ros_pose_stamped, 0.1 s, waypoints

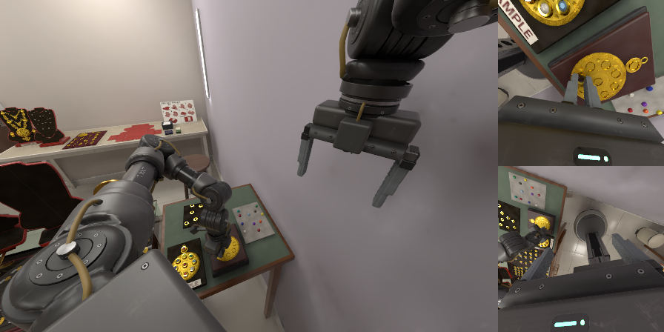R 376 73 539, 0 0 -100, 0 -100 0, 110. L 322 359 70, 1 1 -100, 95 31 1, 13. Base. Camera 115 53 717, 65 52 -56, 62 -78 0
right_pose: {position: {x: 0.3763, y: 0.0727, z: 0.5393}, orientation: {x: -1.000, y: 0.000, z: -0.001, w: 0.001}}
right_gripper: {position: 0.1100}
left_pose: {position: {x: 0.3216, y: 0.3587, z: 0.0698}, orientation: {x: 0.589, y: 0.808, z: 0.004, w: 0.001}}
left_gripper: {position: 0.0126}
base: {forward: 0.0000, left: 0.0000, turn_left: 0.000}

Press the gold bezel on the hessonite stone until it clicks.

right_pose: {position: {x: 0.3790, y: 0.0745, z: 0.5381}, orientation: {x: -1.000, y: 0.000, z: 0.000, w: 0.000}}
left_pose: {position: {x: 0.3215, y: 0.3586, z: 0.0570}, orientation: {x: 0.590, y: 0.808, z: -0.001, w: -0.001}}
base: {forward: 0.0000, left: 0.0000, turn_left: -0.001}
